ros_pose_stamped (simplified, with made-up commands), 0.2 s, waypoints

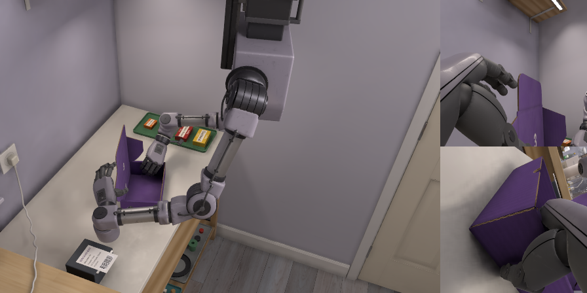R 387 -95 18, 46 15 -88, -9 99 12, 4, tips 15 33 124, 21 53 124, 5 52 125, -11 53 121, -30 55 109. L 450 160 222, -17 -91 -37, -54 40 -74, 86, tips 15 4 124, 25 -97 126, 5 -97 126, -15 -97 121, -38 -95 107. Base. Camera 112 1337 1380, -1 -77 -64, -100 -5 7
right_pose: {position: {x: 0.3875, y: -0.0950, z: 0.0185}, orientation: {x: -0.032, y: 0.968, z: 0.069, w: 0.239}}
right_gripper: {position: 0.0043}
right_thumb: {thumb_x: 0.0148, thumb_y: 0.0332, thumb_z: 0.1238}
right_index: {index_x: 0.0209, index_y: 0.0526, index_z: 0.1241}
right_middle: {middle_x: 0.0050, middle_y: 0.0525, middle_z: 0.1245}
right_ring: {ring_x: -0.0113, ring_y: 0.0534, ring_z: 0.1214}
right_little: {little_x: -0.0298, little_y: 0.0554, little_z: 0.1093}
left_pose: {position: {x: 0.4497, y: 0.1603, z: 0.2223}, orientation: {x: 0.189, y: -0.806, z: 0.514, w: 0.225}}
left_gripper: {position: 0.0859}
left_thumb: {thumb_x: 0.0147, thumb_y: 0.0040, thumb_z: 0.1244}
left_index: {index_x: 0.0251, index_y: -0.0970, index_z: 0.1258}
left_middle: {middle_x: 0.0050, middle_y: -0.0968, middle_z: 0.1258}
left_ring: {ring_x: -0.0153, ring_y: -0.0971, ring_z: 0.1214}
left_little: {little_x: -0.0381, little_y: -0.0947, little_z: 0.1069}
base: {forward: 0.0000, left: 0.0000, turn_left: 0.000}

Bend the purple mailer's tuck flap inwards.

right_pose: {position: {x: 0.3875, y: -0.0952, z: 0.0094}, orientation: {x: -0.032, y: 0.969, z: 0.065, w: 0.237}}
right_gripper: {position: 0.0000}
right_thumb: {thumb_x: 0.0178, thumb_y: 0.0600, thumb_z: 0.1124}
right_index: {index_x: 0.0199, index_y: 0.0406, index_z: 0.1186}
right_middle: {middle_x: 0.0050, middle_y: 0.0471, middle_z: 0.1221}
right_ring: {ring_x: -0.0114, ring_y: 0.0510, ring_z: 0.1203}
right_little: {little_x: -0.0298, little_y: 0.0545, little_z: 0.1091}
left_pose: {position: {x: 0.4576, y: 0.1591, z: 0.2232}, orientation: {x: 0.194, y: -0.805, z: 0.510, w: 0.231}}
left_thumb: {thumb_x: 0.0148, thumb_y: 0.0033, thumb_z: 0.1244}
left_index: {index_x: 0.0251, index_y: -0.0967, index_z: 0.1258}
left_middle: {middle_x: 0.0050, middle_y: -0.0967, middle_z: 0.1258}
left_ring: {ring_x: -0.0154, ring_y: -0.0971, ring_z: 0.1214}
left_little: {little_x: -0.0378, little_y: -0.0957, little_z: 0.1061}
